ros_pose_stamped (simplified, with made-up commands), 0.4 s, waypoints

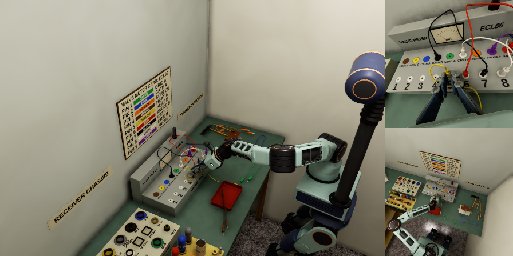R 600 233 107, 67 22 -71, 30 -95 -1, 11. Base. Camera -104 1265 1226, 47 -68 -56, -83 -56 0
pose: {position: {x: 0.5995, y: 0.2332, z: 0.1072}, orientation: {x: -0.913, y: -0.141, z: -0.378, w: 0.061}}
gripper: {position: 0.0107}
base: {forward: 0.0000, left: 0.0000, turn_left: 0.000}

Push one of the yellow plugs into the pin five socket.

pose: {position: {x: 0.5996, y: 0.2331, z: 0.0983}, orientation: {x: -0.914, y: -0.142, z: -0.375, w: 0.061}}
gripper: {position: 0.0000}
